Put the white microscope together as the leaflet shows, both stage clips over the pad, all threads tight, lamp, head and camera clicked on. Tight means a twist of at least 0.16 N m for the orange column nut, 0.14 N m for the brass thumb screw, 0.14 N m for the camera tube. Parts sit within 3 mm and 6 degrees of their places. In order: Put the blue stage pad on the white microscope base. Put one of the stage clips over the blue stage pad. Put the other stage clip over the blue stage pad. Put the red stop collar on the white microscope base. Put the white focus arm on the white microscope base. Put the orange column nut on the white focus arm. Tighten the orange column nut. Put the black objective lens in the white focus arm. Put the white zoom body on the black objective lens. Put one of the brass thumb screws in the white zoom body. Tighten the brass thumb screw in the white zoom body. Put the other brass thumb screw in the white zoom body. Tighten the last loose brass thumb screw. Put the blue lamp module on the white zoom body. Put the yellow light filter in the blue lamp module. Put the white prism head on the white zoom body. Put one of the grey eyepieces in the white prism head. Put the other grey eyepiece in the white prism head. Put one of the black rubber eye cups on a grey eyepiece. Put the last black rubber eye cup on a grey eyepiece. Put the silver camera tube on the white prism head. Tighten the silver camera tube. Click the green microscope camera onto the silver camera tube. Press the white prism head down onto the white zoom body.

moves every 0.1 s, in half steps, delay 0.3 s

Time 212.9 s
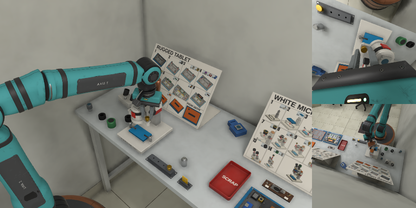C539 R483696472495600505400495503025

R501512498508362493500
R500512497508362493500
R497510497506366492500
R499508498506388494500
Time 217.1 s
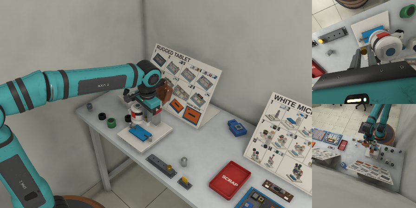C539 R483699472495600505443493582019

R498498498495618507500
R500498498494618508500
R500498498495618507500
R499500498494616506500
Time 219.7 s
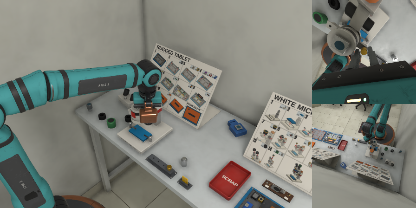C539 R483698472494600505600505507025

R500492498507394495500
R501488496508374494500
R500486496508366493500
R501486496509364491500
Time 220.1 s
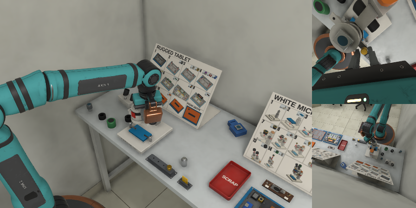C539 R483698472494600505594504534025

R500488497509362492500
R501492497509362492500
R501496497508362493500
R502498498507362493500
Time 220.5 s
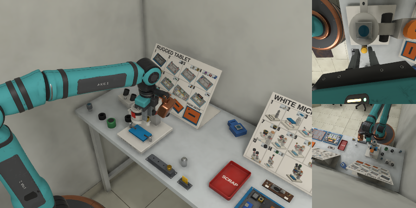C539 R483696472494600505545498589025

R500500498508362492500
R500500498508362492500
R500500496508362493500
R501500496508362493500
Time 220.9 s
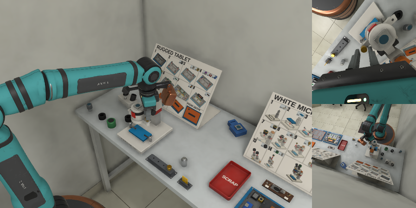C539 R484696472495600505458493590025

R500500497507362493500
R501498497508362493500
R499498498508362493500
R499502496507362493500
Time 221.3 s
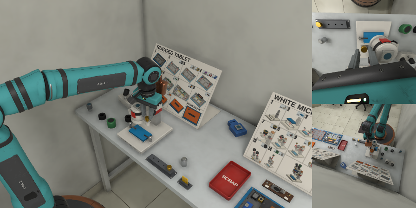C539 R484696472495600505406494533025

R498506496509362493500
R499510498508362494500
R499512497507362495500
R498512499506362492500
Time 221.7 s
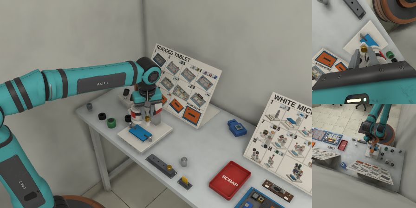C539 R483696472495600505411498455025

R499510498506368492500
R499506498506390494500
R499504498503418497500
R502502498502452498500
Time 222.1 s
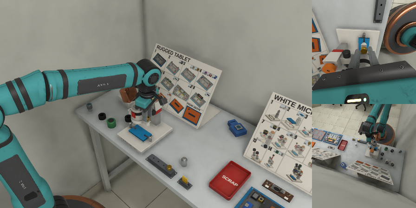C539 R483698473495600505469504405025

hold
R500500496500492500500
hold
hold
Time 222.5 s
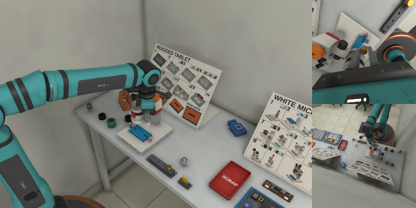C539 R483698473495600505505505400025

hold
R500500498502500500494
hold
hold
R498500498500500500494
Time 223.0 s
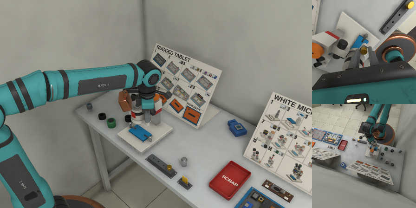C539 R483698473495600505507505400025

hold
hold
hold
hold
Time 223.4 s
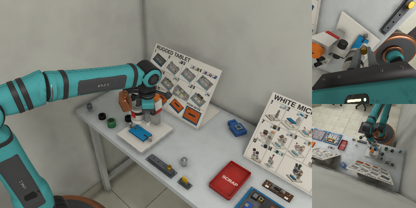C539 R483699473495600505507506400019

R500500496500514500500
R500500496498534502500
R500500496498562504500
R500500496496588506500
R500500496495604507504
R499500496495612505500
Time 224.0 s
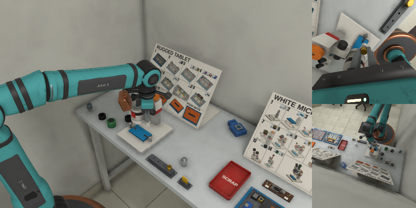C539 R483699473495600505496505400019

R500500496493612505500
R500500496494614506500
R500500497494614508500
R500500497494614508500
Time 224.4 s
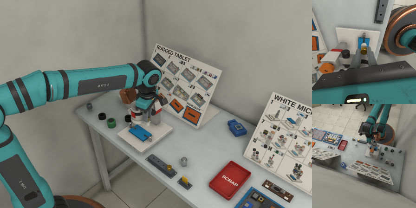C539 R483699473495600505448502415019

R499500497493614508500
R499498497493614506500
R500498498494614507500
R500498496494614506500
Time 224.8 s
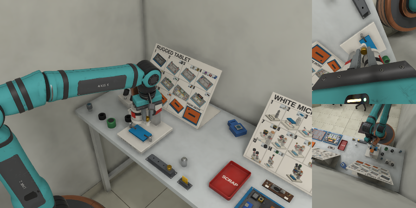C539 R483699473495600506407497464019

R499498496495614507500
R499498496496614507500
R498498496495612507500
R498498497495612506500
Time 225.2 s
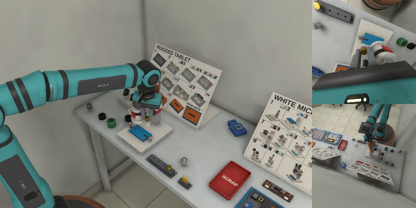C539 R483699472495600505407494537019

R500498497494614508500
R500498497495610507500
R499498497495592506500
R499500498497568503500
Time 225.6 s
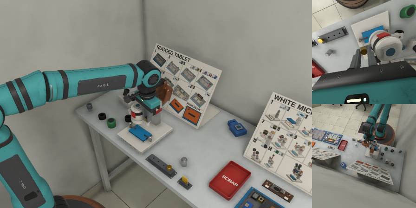C539 R483699472495600505442493581019

R500500498498540502500
hold
hold
hold
